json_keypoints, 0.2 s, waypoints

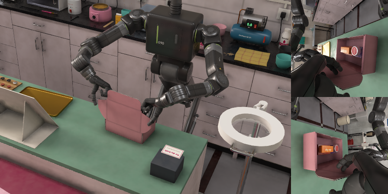R 592 -122 965, 49 29 -82, -58 81 -6, 53, tips 15 14 124, 23 82 126, 6 82 125, -10 41 66, -22 39 59. L 603 122 959, 49 -32 -81, 60 80 6, 54, tips 15 -13 124, 24 -81 125, 6 -81 125, -10 -40 66, -21 -38 59. Camera 1910 685 2005, -77 -34 -54, -43 90 5
{"right": {"points": [533.1, -157.3, 1062.8, 613.7, -152.0, 966.8, 571.1, -92.4, 962.4], "thumb": [15.3, 13.6, 124.1], "index": [23.4, 82.0, 125.5], "middle": [6.2, 82.0, 125.0], "ring": [-10.3, 40.7, 65.9], "little": [-21.5, 38.5, 59.3]}, "left": {"points": [543.8, 160.1, 1056.1, 624.9, 151.6, 960.8, 580.6, 93.1, 956.6], "thumb": [14.8, -12.8, 124.3], "index": [23.6, -81.3, 125.5], "middle": [6.2, -81.4, 125.0], "ring": [-9.9, -39.6, 65.8], "little": [-21.0, -38.5, 59.3]}}

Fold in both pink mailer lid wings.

{"right": {"points": [529.4, -145.2, 1059.0, 611.2, -142.2, 964.4, 573.1, -82.3, 960.0], "thumb": [15.3, 13.7, 124.1], "index": [23.4, 80.3, 125.5], "middle": [6.3, 80.3, 125.0], "ring": [-10.3, 39.7, 66.2], "little": [-21.0, 38.8, 59.6]}, "left": {"points": [542.9, 156.5, 1055.8, 624.1, 147.9, 960.5, 580.0, 89.6, 956.3], "thumb": [14.7, -12.5, 124.3], "index": [23.6, -81.1, 125.5], "ring": [-10.0, -39.8, 65.6], "little": [-20.9, -38.4, 60.1]}}
